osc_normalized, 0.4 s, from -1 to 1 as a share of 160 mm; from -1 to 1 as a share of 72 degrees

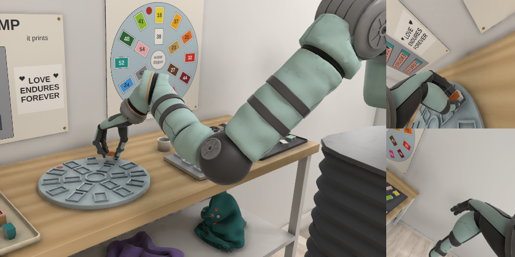R 506 -269 1110, 0 0 -100, 100 0 0, 81, tips 13 -10 103, 18 89 104, 3 90 105. L 494 472 837, 3 4 -100, -70 -71 -5, 14, tips 11 -26 104, 17 -52 105, 3 -53 105. Base. Camera -345 805 1199, 79 -53 -31, -55 -84 5

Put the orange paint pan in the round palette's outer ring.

[0.000, 0.000, 0.000, 0.000, 0.000, 0.000, -1.00, 0.000, 0.000, 0.000, 0.000, 0.000, 0.000, 0.000, 0.000, 0.000, -0.008, -0.006, -0.043, 0.000, 0.001, 0.012, 0.99, 0.000, 0.000, 0.000, 0.000, 0.000, 0.000, 0.000, 0.000, 0.000, 0.000, 0.000, 0.000]
